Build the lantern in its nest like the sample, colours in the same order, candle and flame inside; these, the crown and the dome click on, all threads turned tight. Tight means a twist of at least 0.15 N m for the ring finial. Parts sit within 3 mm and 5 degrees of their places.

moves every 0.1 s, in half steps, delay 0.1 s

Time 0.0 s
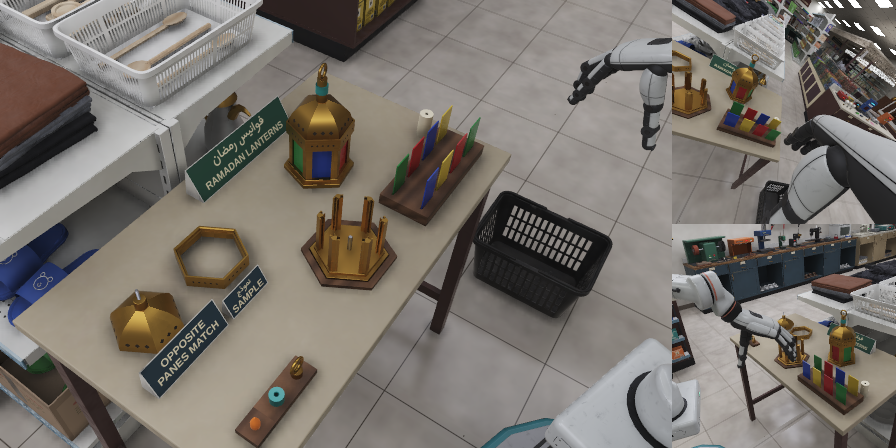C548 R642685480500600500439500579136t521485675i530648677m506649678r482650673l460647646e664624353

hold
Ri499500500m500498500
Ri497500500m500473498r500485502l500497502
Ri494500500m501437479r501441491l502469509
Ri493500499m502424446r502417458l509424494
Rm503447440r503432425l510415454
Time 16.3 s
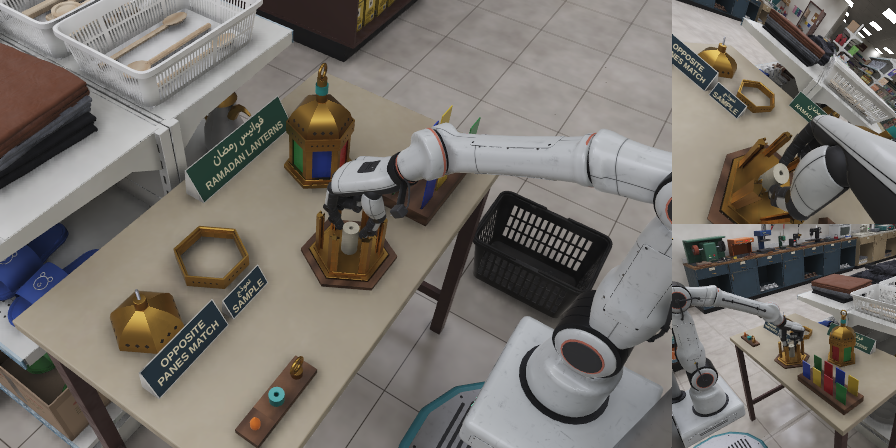C548 R524746460500600501411499546020t521537676i523594678m509564589r486561580l469559572e630642388

R500444500
R502434499i499500500m500499502r501499502l500499502
R502440499i499502500m500499508r501500505l499499502
R501458502t500499500i499503500m500499508r501498505l500497507
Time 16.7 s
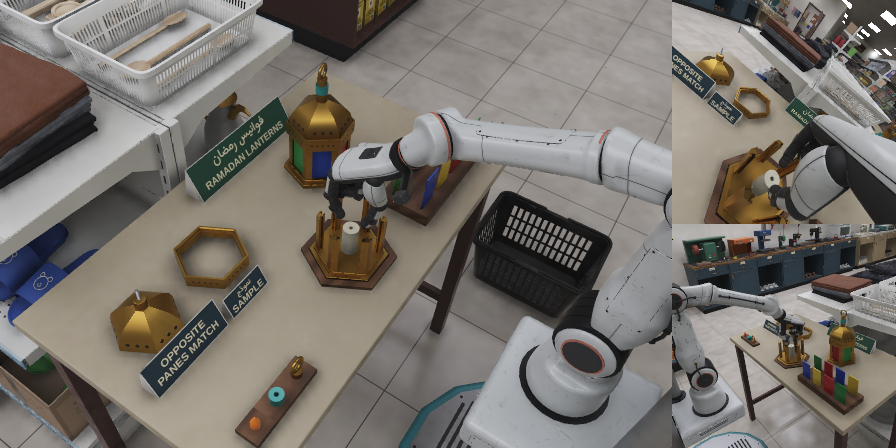C548 R523736460499600501411499546020t521537676i523593678m509564589r486561580l469559573e632642386

R501478502m500499505r500497509l500499504
R502492499m500500503r499498507l502498507
Rm500500503r499499507l502499506
R500500500r499500503l502498504
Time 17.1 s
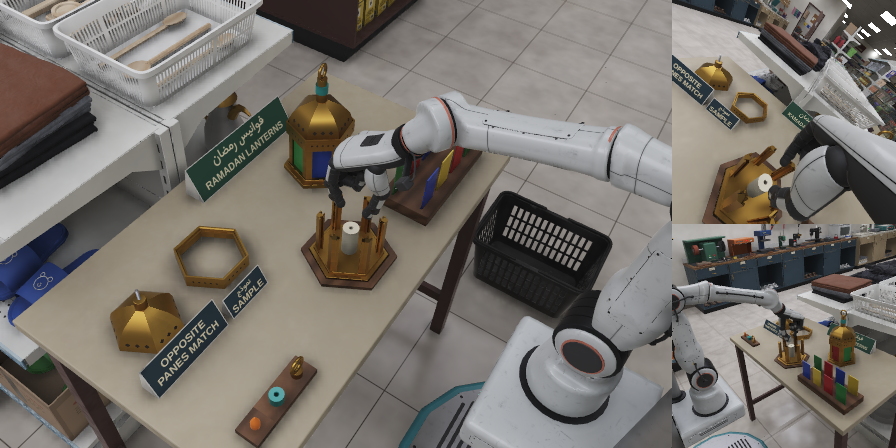C548 R524730459500600501411499546022t521537676i522596678m509562598r486558591l469556581e634642385

Ri500501501m499499507r500500502l500500501
Rt500494502i500508502m499499512
Rt500479503i500524503m498505533
Rt500462501i504534501m497535560l500500501
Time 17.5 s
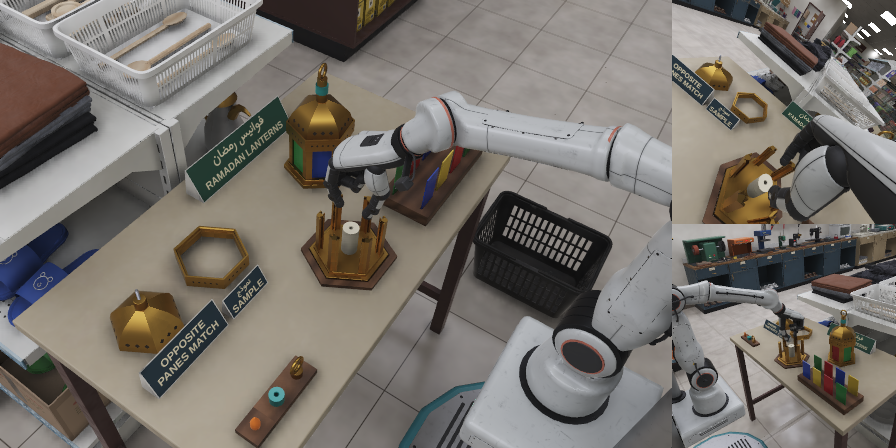C548 R523730460500600501411499546028t521532677i522603680m509561609r486557593l469555583e633642385

Rt500458497i508538497m498567560
Rt501470496i507524497m500578537l501500501
Ri508514497m503546511
Rt500495499m503523501
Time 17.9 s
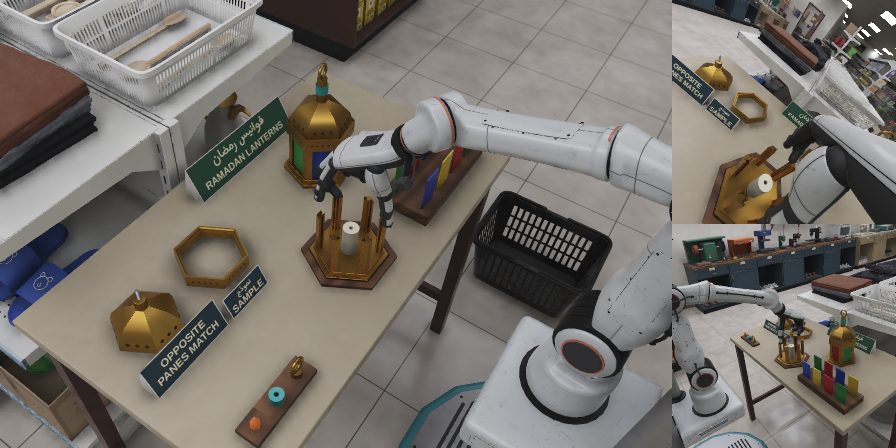C548 R523730460500600501411499546124t521489676i529644678m506626677r486558593l469555584e633642385

hold
hold
Rm500502500
hold
